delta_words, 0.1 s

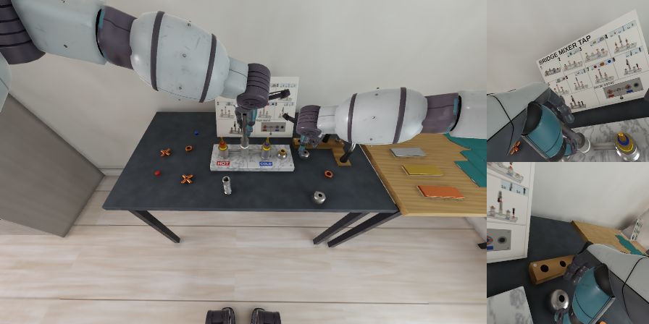R 303 558 532, 1 100 1, 78 -2 62, 60, tips 21 18 153, 34 98 154, 9 99 155. L 10 426 518, 2 100 0, 35 -1 -94, 31, tips 21 -32 153, 34 -84 154, 9 -83 154. Base. Head 1 52. Camera 1409, 0 78 62, 100 0 0

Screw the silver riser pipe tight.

R up 1 tipaway 0 close 1t500500500i500500500m500500500 L right 1 down 1 ccw 28 tipleft 1 close 4t500497500i500499500m500501500 B500500500
